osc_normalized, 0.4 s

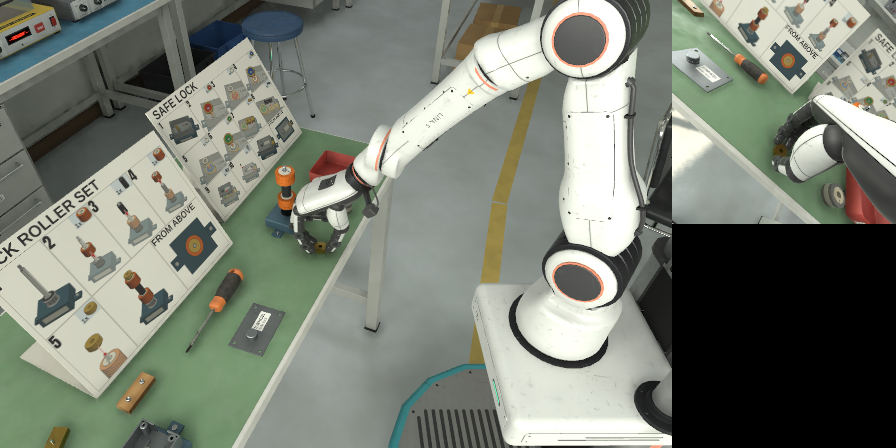R 494 -256 841, 0 0 -100, 98 -21 0, 20, tips 22 45 176, 34 85 178, 9 88 178, -14 57 90, -30 56 81. Camera 463 539 1654, 0 -73 -69, -100 0 0

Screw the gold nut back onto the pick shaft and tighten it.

[0.025, -0.022, 0.273, 0.000, 0.000, 0.000, 0.93, 0.000, 0.000, 0.000, 0.000, 0.000, 0.000, 0.000, 0.000, 0.000, 0.001, 0.006, -0.038, -0.002, 0.009, -0.031]
